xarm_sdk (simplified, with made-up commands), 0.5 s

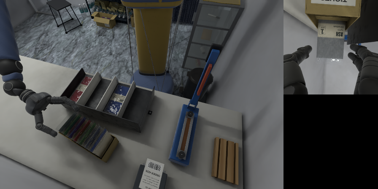R 868 -357 166, 38 86 -34, -91 41 0, 114, tips 0 -69 177, 15 68 178, -15 67 178. Base. Camera 1087 39 756, -53 -9 -84, -9 100 -5
arm.set_servo_cartesian([868.2, -357.0, 165.5, -179.9, 70.0, -113.9])
arm.set_gripper_position(637)
arm.move_thumb(0.0, -69.2, 176.6)
arm.move_index(15.2, 67.6, 178.2)
arm.move_middle(-15.2, 67.3, 178.4)
base.move(0.0, 0.0, 0.0)

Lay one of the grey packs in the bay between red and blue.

arm.set_servo_cartesian([880.3, -329.3, 154.7, -179.5, 70.5, -113.5])
arm.set_gripper_position(641)
arm.move_thumb(0.0, -69.9, 176.6)
arm.move_index(15.2, 67.9, 178.1)
arm.move_middle(-15.2, 67.6, 178.3)
